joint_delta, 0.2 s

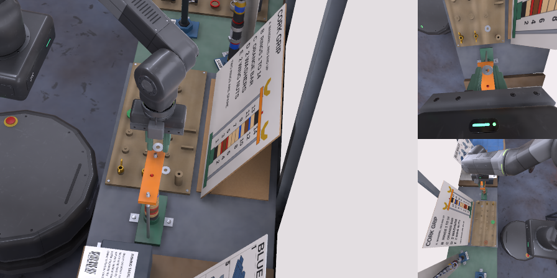R joints 26 46 67 0 66 60, 562 -313 212, 0 0 -100, 100 8 0, 23. Torso joints 485. Base. Camera 753 -1185 1402, -6 61 -79, 98 18 7

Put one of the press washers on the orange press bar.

R540528426498545460496 B500500500
